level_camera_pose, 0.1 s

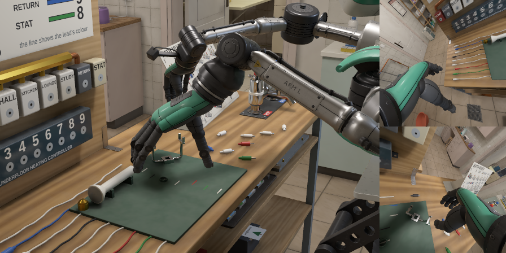R -45 465 1377, 1 100 0, -36 0 93, 46, tips 15 16 124, 21 77 125, 4 77 125, -12 78 121, -27 80 109. L -29 375 798, -1 100 0, 100 1 -1, 96, tips 15 12 123, 21 -106 124, 4 -106 125, -13 -107 122, -28 -104 102. Base. Camera 648, 0 36 93, 100 0 0
R489616594501600500464500593046t500500500i500500500m500500500r500500500l500500500 L493594449499600500600501499096t500500500i500500500m500500500r500500500l500500500 B500500500

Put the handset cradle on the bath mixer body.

R485625589500600500462500593046t499500500 L493594450
